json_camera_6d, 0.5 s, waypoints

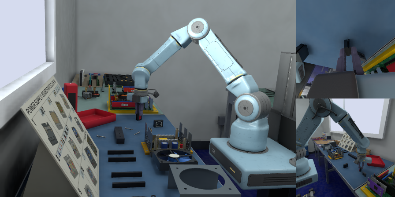R -39 70 1422, -5 98 21, -74 -18 65, 13. Base. Camera 411, 6 -98 -21
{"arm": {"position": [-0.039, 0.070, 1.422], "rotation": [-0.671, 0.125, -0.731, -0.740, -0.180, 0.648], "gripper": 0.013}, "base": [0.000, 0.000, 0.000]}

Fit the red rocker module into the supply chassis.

{"arm": {"position": [0.041, 0.050, 1.265], "rotation": [-0.358, 0.178, -0.917, -0.932, -0.131, 0.339], "gripper": 0.000}, "base": [0.000, 0.000, 0.000]}
